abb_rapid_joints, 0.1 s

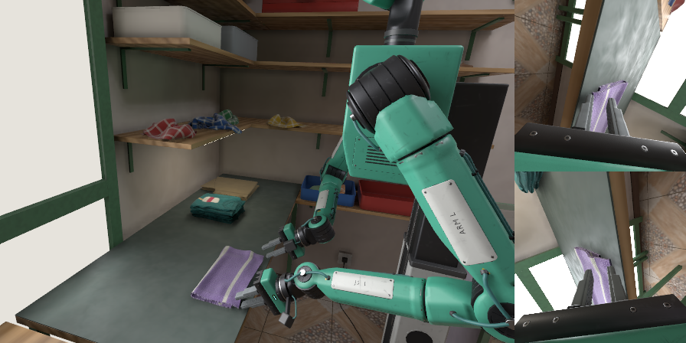R joints 21 26 -98 106 -42 -77 12, 359 -17 835, 83 16 -53, -54 0 -84, 23. L joints -40 11 -13 113 -49 -24 -25, 342 235 827, 84 7 -53, 52 16 84, 21. Torso joints 826. Base. Camera 96 839 1387, 34 -90 -28, -93 -36 5
T_ROB_R: MoveAbsJ [21.0,26.2,-97.5,105.9,-41.5,-77.0,12.0], vmax, fine, tool0;
T_ROB_R: g_MoveTo 22.6;
T_ROB_L: MoveAbsJ [-39.6,10.6,-12.7,113.1,-48.8,-23.9,-25.2], vmax, fine, tool0;
T_ROB_L: g_MoveTo 21.3;
Set_torso [825.8];
Set_base [0.0,0.0,0.0];

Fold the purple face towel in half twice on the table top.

T_ROB_L: MoveAbsJ [-41.4,10.1,-12.3,114.1,-49.9,-23.2,-24.9], vmax, fine, tool0;
